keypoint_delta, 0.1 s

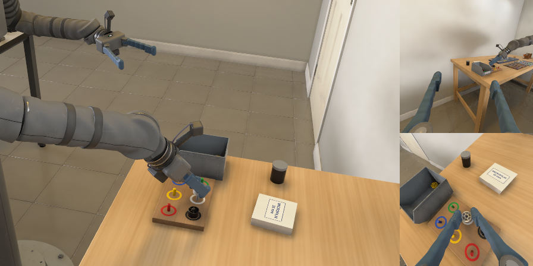R 46 633 797, 53 77 37, 57 0 -82, 23. L -165 536 1333, 74 7 -67, -68 12 -73, 124. Camera 690, 4 52 85, 100 -8 0

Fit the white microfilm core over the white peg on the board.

R499505501506500492495500507
